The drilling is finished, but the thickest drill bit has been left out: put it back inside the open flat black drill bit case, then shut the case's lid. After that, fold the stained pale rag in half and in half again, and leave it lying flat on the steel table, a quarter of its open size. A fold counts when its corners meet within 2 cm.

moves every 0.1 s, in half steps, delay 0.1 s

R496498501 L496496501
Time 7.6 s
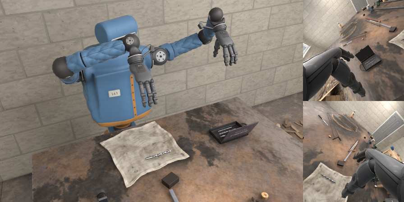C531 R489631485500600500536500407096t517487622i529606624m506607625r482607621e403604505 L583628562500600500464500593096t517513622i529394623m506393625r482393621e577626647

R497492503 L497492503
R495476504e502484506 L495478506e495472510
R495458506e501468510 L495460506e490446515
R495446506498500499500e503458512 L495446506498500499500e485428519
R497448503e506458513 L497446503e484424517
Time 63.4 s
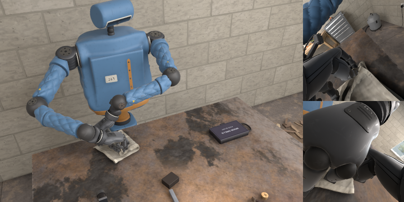C531 R454701485515598509587482547003t517539622i525559624m506559624r486543556e362651506 L431698498500600500588500548000t516460623i524443624m506445623r486457556e518642548

R533462528 L535472534
R535466529 L537474533
R535468529 L537476533e543482511
R530472525 L534480530
R523478521e514488492 L526484524
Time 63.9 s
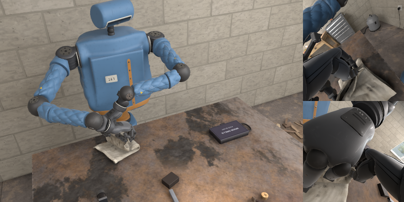C531 R462692492515598508587483547003t517539622i525559624m506559624r486543556e366648504 L441692506499600500588501548000t516460623i524443624m506445623r486457556e530638551

R514486513 L515490515
Rt501511496
hold
hold
hold
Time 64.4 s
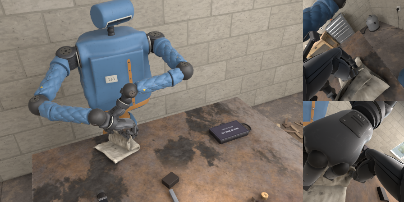C531 R464690494515598508587482547003t517539622i525559624m506559624r486543556e367646503 L443690508500600500588500548000t516460623i524443624m506445623r486457556e535637552

L501496504
R504496505 L503496503
R506498505 L503498503
L503498503
L501498504
R501496502
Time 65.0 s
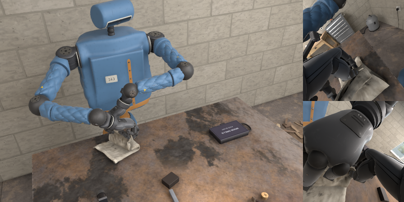C531 R465690494516598509587482547003t517539622i525559624m506559624r486543556e367646503 L444690508500600500588500548000t516460623i524443624m506445623r486457556e535637552

hold
R501486504 L501492504
R502476506 L504488505
R504470507 L504486505
R504472505 L504488505
R493492496 L493500496
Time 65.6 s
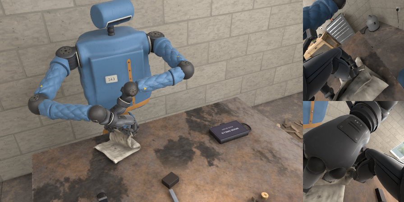C531 R465686495516598508587482547003t517539622i525559624m506559624r486543556e367645503 L444688509499600500588500548000t516460623i524443624m506445623r486457556e536636553

R481514485 L479514485
R471532477 L469526478
R468538476 L464530475
R468540476 L464532475
R471538477 L466532476
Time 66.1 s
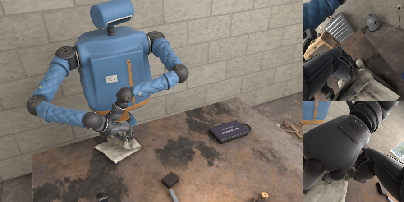C531 R459692489516598509587482547003t517539622i525559624m506559624r486543556e364647504 L437694503500600501588500548000t516460623i524443624m506445623r486457556e528639550

R476534480 L471528479
R481530485 L477524484
R484526488e501504502 L482520488e471526500
R487520491 L485516492e474528503
R494510493 L491510496e482518501
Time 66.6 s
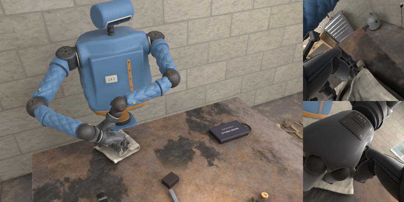C531 R452702484516598509587482547003t517539622i525559624m506559624r486543556e362650506 L431702497500600501588500548000t516460623i524443624m506445623r486457556e517646549

Le492508500
hold
hold
R501496502499500502500t501509497i500494498m500495497 L499496502t502489496i500506498m500503499r500500501
R498496501497500505500t500498500i500503500m500503499r500499504 L496496499t501501499i500497500m500494500r500501504
R498496499495500506500t500484501i501513500m500513500r500499505 L496496499t500516501i501485500m500483501r500500507
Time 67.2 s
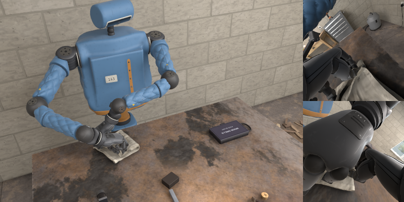C531 R452703483515599508587483547003t517539622i525559624m506559624r486543556e362650506 L430703497500600500588500548000t516460623i524443625m506445623r486457556e516647549

R498496499497500505500t499479501i502516500m500516500r500497507 L496496499t500522501i502483500m500480501r500502508
R498498499497500505500t499481501i501513500m500514501r500498507 L496496499t500520501i502484500m500485501r500502507
R498498499497500505500t500490500m500506500r500499505 L498496499t500510500i501492500
R496496501497500505500 L498496499
R496494499497500505500 L498494499
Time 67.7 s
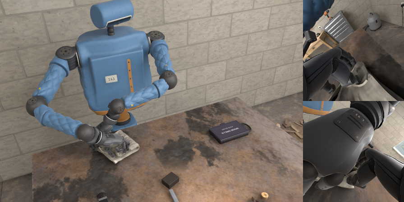C531 R451703482510599506587488547041t517518623i526575624m506576625r487540566e363649506 L428703496500600500588500547041t517482624i526424625m506425625r487460567e514647548

R495478497496500507500 L495478497
R495460497495500510500 L494460495
R493446498495500510500 L493448496
R491442496495502510500 L493440498
R482434495497508505500 L509432504500494500500
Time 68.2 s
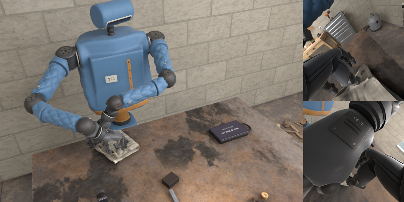C531 R449696481503600502588496547042t517517623i526576624m506576624r487540566e362644504 L427696494500600500588500548043t517483624i526424625m506424625r487460567e512643547

R467430495500516500500 L531432514498486501500
R447436497501524496500e436470516 L557442523497478503500e569466509
R431446499500528494500e419474530 L573454531497474503500
R419458500502532493500e414480539 L585466536499472502500
R415468502503532495500e416482547 L588476537499470502500
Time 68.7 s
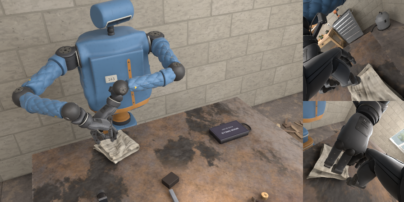C531 R437680479504600500595496532042t517517623i526576624m506576624r487540566e349636507 L437681498498600498580503560043t517483624i526424625m506424625r487460567e526635549

R418474503503528495500 L590482537497470503500
R424476505503524495500 L590484537497470503500
R441482505501516498500 L590484537499470502500
R459486501500510500500 L587482535499472502500
R482492501 L585484534499476502500
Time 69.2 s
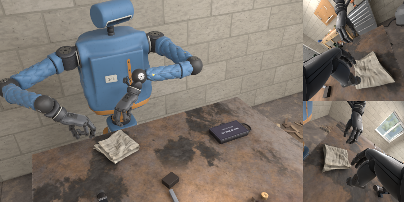C531 R416673479509600500599491508042t517517623i526576624m506576624r487540566e329631521 L461675507496600494559507580043t517483624i526424625m506424625r487460567e549634561

L578486532498480501500
R501498502500500500500 L559488525500486500500
L538492518500492500500
L518496512500496500500
hold
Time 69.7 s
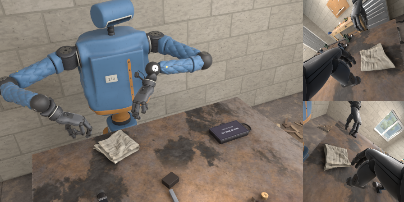C531 R414672479509600500599491505042t517517623i526576624m506576624r487540566e327631522 L479672514496600492545509589043t517483624i526424625m506424625r487460567e563633573

L501498502
hold
R499496502 L498498501
R489494497 L483506499502504499500e489496484
R477492492 L466514497503510497500
R467492487 L442524494505518496500
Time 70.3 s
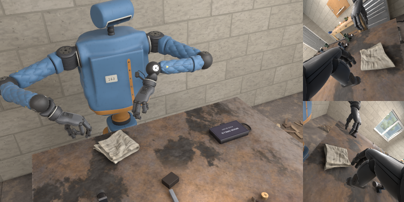C531 R413672478509600500599491506042t517517623i526576624m506576624r487540566e327631523 L478673514496600493546508589043t517483624i526424625m506424625r487460567e562633573

R463490486 L423532491507524494500
R460492484 L414538489507530494500
R462492484 L414538489507532494500
R467492487 L414540489509532493500
R474492491 L411540488507528496500e416510453
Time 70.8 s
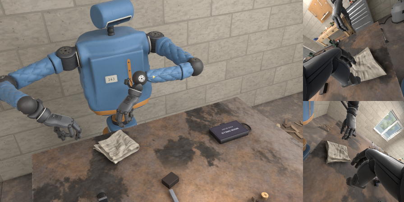C531 R403671473509600500599491506042t517517623i526576624m506576624r487540566e324630525 L458683511501600500566500576043t517483624i526424625m506424625r487460567e546636559

R486494496 L413542481503518497500
L419544473501508498500
L430546466500502500500
L443546462
L465542471
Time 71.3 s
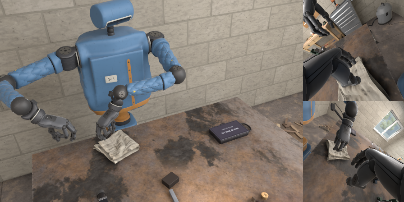C531 R399670471509600500599491506042t517517623i526576624m506576624r487540566e323629526 L435695504505600504576494565043t517483624i526424625m506424625r487460567e523641549

R501496504 L483534484
L494526495
L500520500t500497500i500503500m500503500
L503512503t500495500i500501500m500502500r500500499
L506502507t501490499i500504500m500504499r500499498
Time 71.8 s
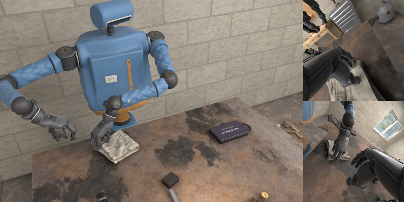C531 R399670471509600500599491506042t517517623i526576624m506576624r487540566e323629526 L429705499504600504576494565042t517482624i526424625m506425625r487460567e515647548

L507498509t501484497i499507499m500507498r500500497
L506498507t501484497i499508499m500508498r500500497
L506498507t501488497i499507499m500507499r500500497
L506496507t501492498i500506499m500505499r500500497
L506496507i500505499m500504499r500500497
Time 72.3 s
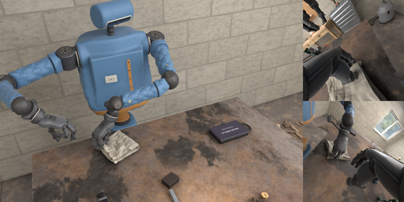C531 R399670471509600500599491506042t517517623i526576624m506576624r487540566e323629526 L431705500504600504576495565016t518465621i525433624m506433623r487460563e517647549

L506496507t500495499i500505499m500504499r500500497
L506496507m500504500r500500497
L506496507t500495499i500504500
L506498507t501495499i500504500m500503500r500499498
L506498507t501494499i500505499m500504499
